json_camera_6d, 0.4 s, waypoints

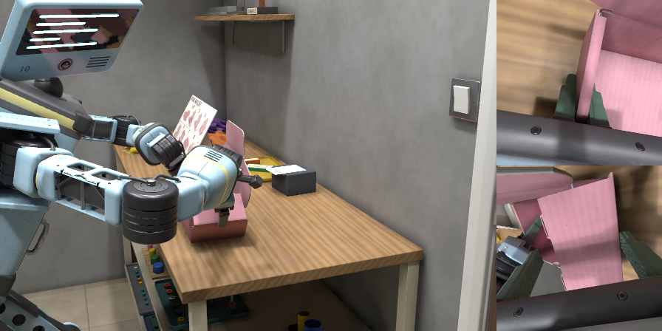R -77 101 1385, -10 51 85, 22 85 -48, 96. L -129 115 1633, 51 78 36, 27 26 -93, 9. Base. Camera 572, -2 -96 -27
{"right": {"position": [-0.077, 0.101, 1.385], "rotation": [0.971, -0.139, 0.194, 0.217, 0.849, -0.481], "gripper": 0.096}, "left": {"position": [-0.129, 0.115, 1.633], "rotation": [0.814, -0.576, 0.078, 0.270, 0.255, -0.929], "gripper": 0.009}, "base": [0.000, 0.000, 0.000]}

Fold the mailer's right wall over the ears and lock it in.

{"right": {"position": [-0.085, 0.105, 1.420], "rotation": [0.975, -0.199, 0.101, 0.223, 0.832, -0.509], "gripper": 0.076}, "left": {"position": [-0.128, 0.116, 1.631], "rotation": [0.809, -0.583, 0.074, 0.267, 0.253, -0.930], "gripper": 0.008}, "base": [0.000, 0.000, 0.000]}
